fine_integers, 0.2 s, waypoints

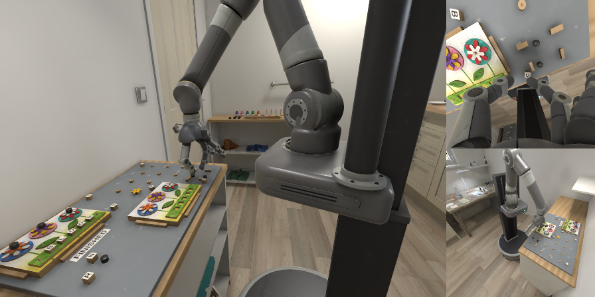R 440 53 92, 0 -2 -100, -12 -99 2, 25, tips 0 -26 176, 30 124 157, 0 23 178, -30 123 158. Base. Camera -38 593 401, 52 -79 -32, -84 -54 -5
43959,5327,9160,31112,-1940,35,2483,0,-2557,17602,3034,12402,15707,0,2256,17769,-3034,12345,15766,0,0,0

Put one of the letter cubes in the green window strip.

42993,3749,7729,30622,-5235,-123,2498,0,-2514,17666,3034,12456,15643,0,2320,17769,-3034,12438,15669,3,0,-2
